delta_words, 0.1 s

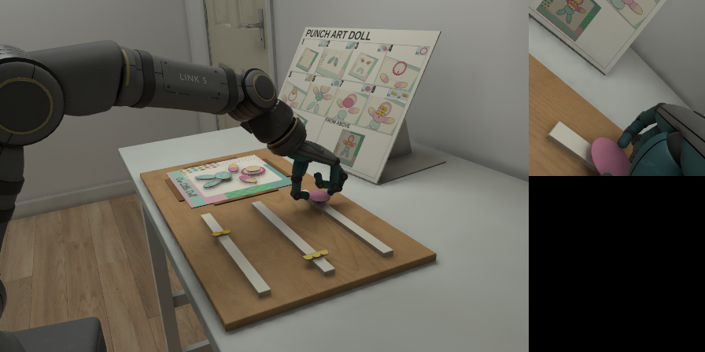R 69 321 710, 0 100 0, 97 0 23, 19, tips 13 17 90, 14 61 91, 5 37 56. Camera 1129, -3 36 93, 100 7 0

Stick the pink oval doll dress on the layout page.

R up 2 near 1 ccw 6 close 15t500502499i500496499m500500500
